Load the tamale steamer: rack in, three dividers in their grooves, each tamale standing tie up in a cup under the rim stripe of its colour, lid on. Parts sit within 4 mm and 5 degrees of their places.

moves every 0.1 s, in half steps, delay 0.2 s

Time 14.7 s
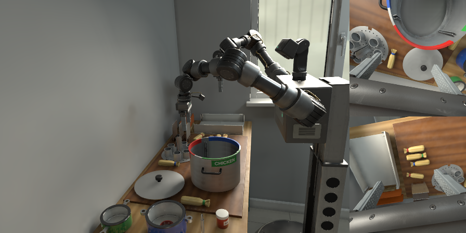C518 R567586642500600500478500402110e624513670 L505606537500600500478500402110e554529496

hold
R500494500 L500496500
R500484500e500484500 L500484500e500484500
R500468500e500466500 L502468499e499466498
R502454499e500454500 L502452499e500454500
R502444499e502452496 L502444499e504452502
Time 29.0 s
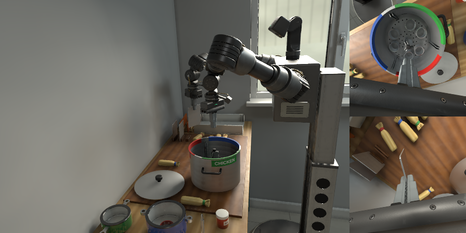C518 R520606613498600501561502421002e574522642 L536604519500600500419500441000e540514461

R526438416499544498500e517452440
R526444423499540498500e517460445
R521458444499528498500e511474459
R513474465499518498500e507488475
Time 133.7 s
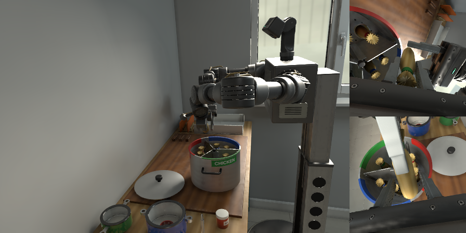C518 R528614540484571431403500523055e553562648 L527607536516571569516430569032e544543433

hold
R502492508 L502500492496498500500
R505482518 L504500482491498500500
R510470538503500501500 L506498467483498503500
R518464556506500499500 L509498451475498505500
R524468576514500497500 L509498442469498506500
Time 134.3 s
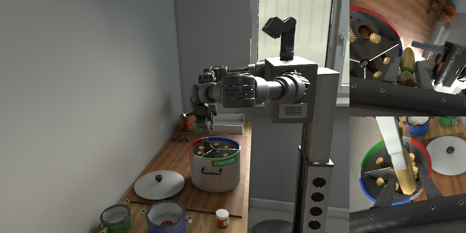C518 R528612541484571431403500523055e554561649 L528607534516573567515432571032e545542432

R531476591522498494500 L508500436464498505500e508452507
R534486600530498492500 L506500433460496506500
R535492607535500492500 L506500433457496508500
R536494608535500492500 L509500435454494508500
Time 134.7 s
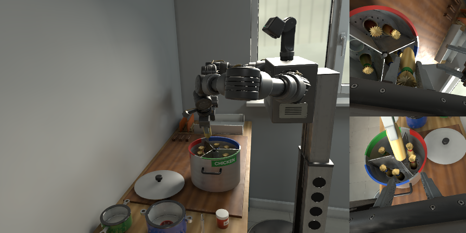C518 R533606556486577438403500523055e558552659 L529607523512586550516449584032e547535432

R538494607535500492500e529434527 L513500438454494508500
R537492610535500492500 L516502443457494508500
R537492610535500492500 L515506453461496508500
R538492612536500491500e538428518 L511510466472498504500
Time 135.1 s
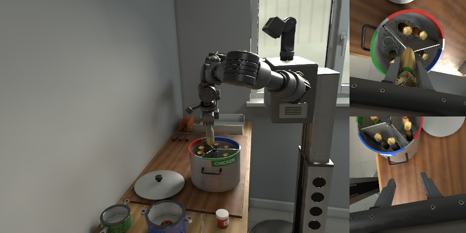C518 R541604579490591459403500523055e564538667 L531608509505598521515479597032e547525437

R536492608535500489500e543414510 L506514483486498503500
R535490602534500490500e542418506 L502514492494500501500
R532490592530500492500e541426500 L502510496
R525492573525500495500e530446497 L502504499500500500500
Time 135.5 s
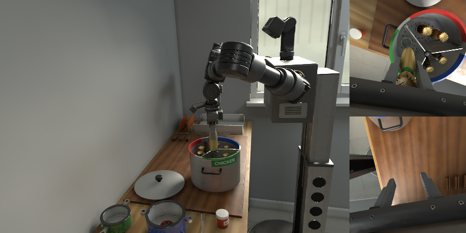C518 R549602605496599485403500523055e574520672 L533610501500600500513500599032e544520444

R516496548516500496500e517472497
R508498523e505492497
R502500508503500498500 L498500501
R500500500
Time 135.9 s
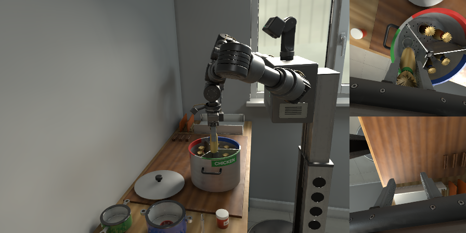C518 R554601618500600499403500523055e579513672 L534611501500600500513500599032e543520444

hold
hold
hold
hold
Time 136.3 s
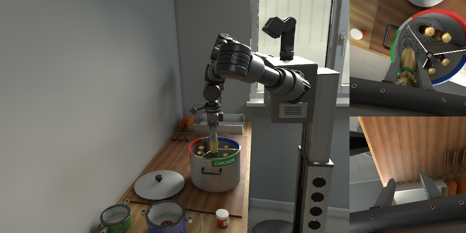C518 R554601618500600500403500523055e578513671 L533611501500600500513500599032e543520444

hold
hold
L503500501
L503502501
L501506502
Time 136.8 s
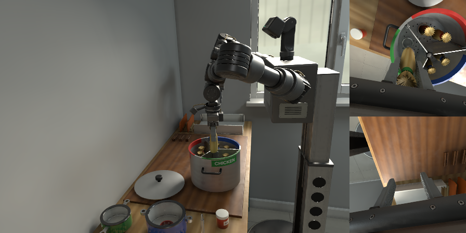C518 R554601618500600500403500523055e578513671 L533611501500600500513500599032e543520444

L501516502499500503500
L501540502e484518509
L500562500e477534508
L500574500e474546510
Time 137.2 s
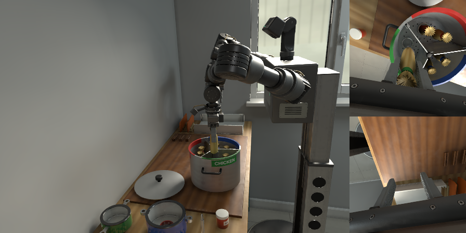C518 R554601618500600500403500523055e578513671 L534613501500600500513500599032e543521445

L500578500e473554509
L500576500e475552509
L500572500
L500564500e483558503
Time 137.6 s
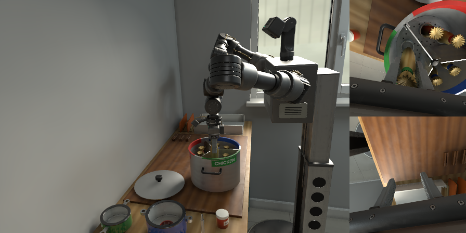C518 R554601618500600500403500523055e578513671 L534630501499600500513500599032e536533448

L502556499e487562498
R500500500 L502548499
L500540500
L500526500
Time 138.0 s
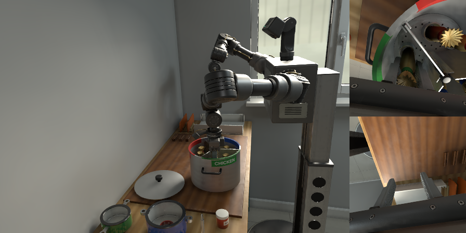C518 R554601618500600500403500523055e579513671 L534642501499600500513500599032e533543449

L501514502
hold
hold
hold
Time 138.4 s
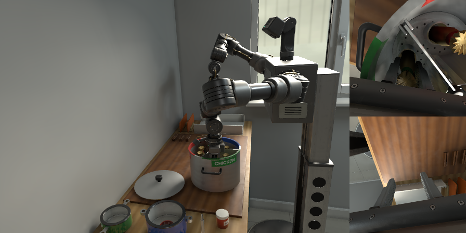C518 R554601618500600500403500523055e578513671 L534648501499600500513500599032e532548449

hold
hold
L500500500500500500510
L502500499500500500509
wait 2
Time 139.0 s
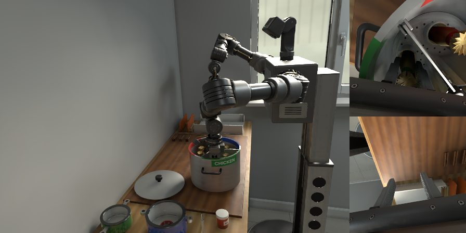C518 R554601618500600500403500523055e578513671 L534648501499600500513500599032e532548449

L500500500
hold
hold
hold
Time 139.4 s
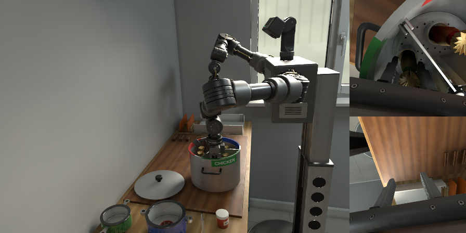C518 R554601618500600500403500523055e578513671 L534648501499600500513500599041e532548449

L500492500
L500482500
L500462500
L500440500
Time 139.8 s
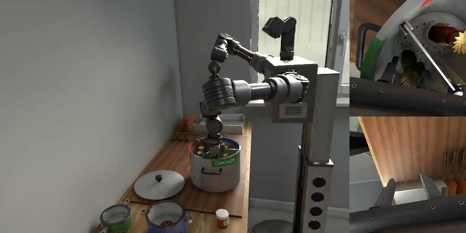C518 R554601618500600500403500523055e578513671 L534647501499600500513500599041e532547449

L500418500
L498408501e523432487
L483410503e523434492
L463422503499502498519e519446496
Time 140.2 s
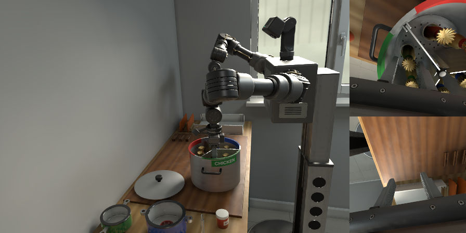C518 R554601618500600500403500523055e578513671 L533633501499600500513500599041e535540447

L436446504499504498500e507468505
L414472507500506500500e495486519
L402498509e481502531
L399518513500504500500e472510544
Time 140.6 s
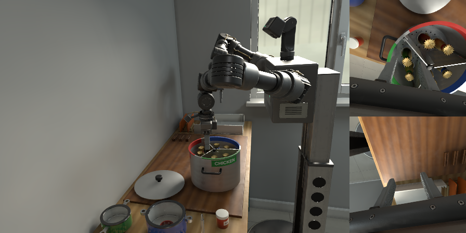C518 R554601618500600500403500523055e578513671 L524619502499600500515500599053e538529446

L400534515
L403546516500504500500
L406554516
L409560514
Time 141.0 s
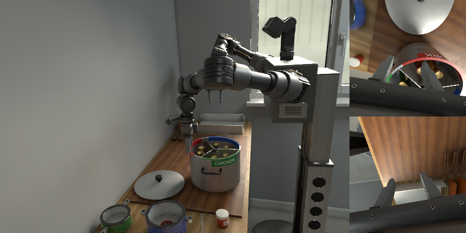C518 R554601618500600500403500523055e578513671 L503623505500600500517500598060e533530455

L413564517499502503500
L414566519499504503500
L415566520
L420566520499502503500
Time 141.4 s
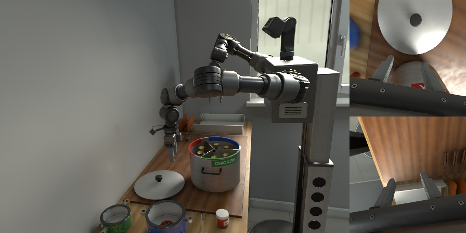C518 R554601618500600500403500523055e578513671 L484636508501600500519500598060e526539468

L432566518499502503500
L446562514498502501500e489578582
L467548507498502501500e494566559
L487532505e499542531
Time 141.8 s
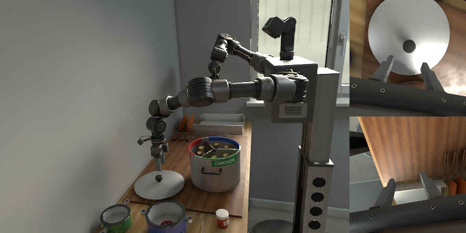C518 R554601618500600500403500523055e579513671 L467650513500600500521500598060e520557491

L496514500
hold
hold
hold
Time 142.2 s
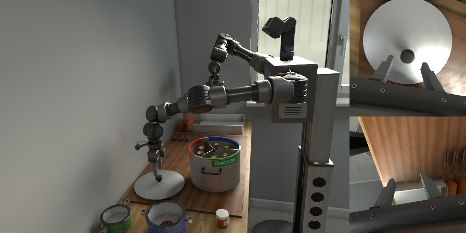C518 R554601618500600500403500523055e578513671 L465654513500600500522500598060e520562495

hold
hold
L500502500
hold
hold
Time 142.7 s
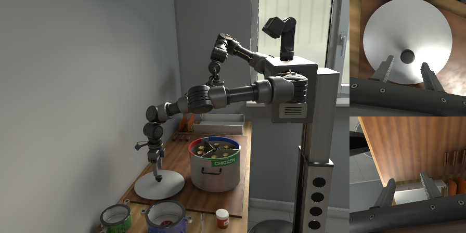C518 R554601618500600500403500523055e578513671 L465655513500600500522500598060e520562495

hold
L500504500
L500510500
L502520499
L500530500
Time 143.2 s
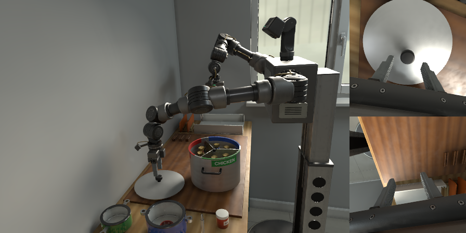C518 R554601618500600500403500523055e579513671 L465655513500600500522500598060e520563495

L500538500
L500540500
L500530500
L500518500
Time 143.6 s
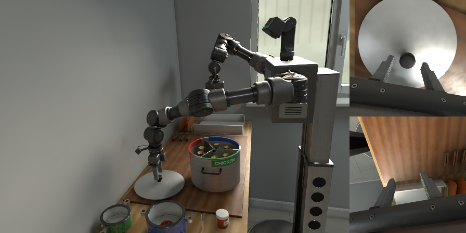C518 R554601618500600500403500523055e579513671 L465661513500600500522500598060e521567497

hold
hold
hold
L500500500502500499460
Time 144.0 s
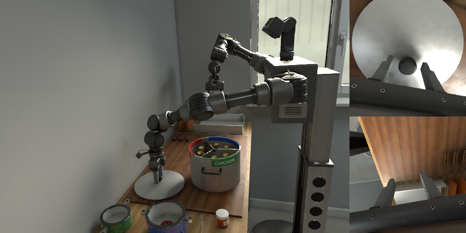C518 R554601618500600500403500523055e579513671 L465666513500600500522500598060e521571499

L500500500502500499460
L502500499500500500460
L502500499500500500460
L500500500500500500490
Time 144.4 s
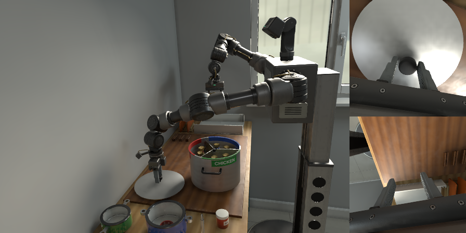C518 R554601618500600500403500523055e579513671 L465666513500600500522500598036e521571499

L500500500500500500490
L500500500500500500490
hold
hold
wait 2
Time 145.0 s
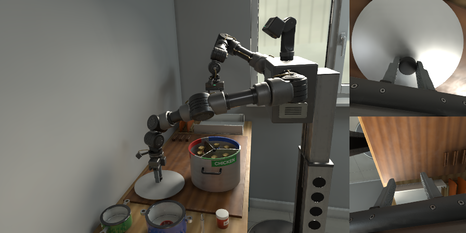C518 R554601618500600500403500523055e578513671 L465666513500600500522500598035e521571499

L500492500
L500482500
L497456499
L495432498
L491406496
L490392494
